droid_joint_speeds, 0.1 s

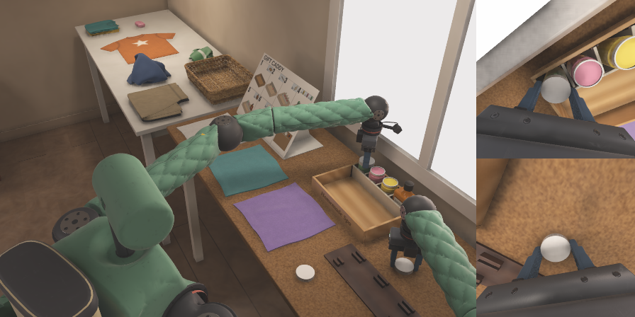R joints 110 70 -108 115 95 -87 18, 677 -430 15, 0 0 -100, 42 -91 0, 54. L joints 98 0 -92 47 97 -94 -22, 981 -143 89, 0 0 -100, -93 -36 0, 54. Torso joints 488. Base. Camera -282 -662 1057, 60 54 -59, 65 -76 -4

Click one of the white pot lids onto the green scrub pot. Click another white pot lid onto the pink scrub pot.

[0.00, 0.00, 0.00, 0.01, 0.00, 0.00, 0.01, 0.60, 0.01, 0.01, 0.01, 0.01, 0.00, 0.00, 0.00, 0.60, 0.001, 0.000, 0.000, 0.00]
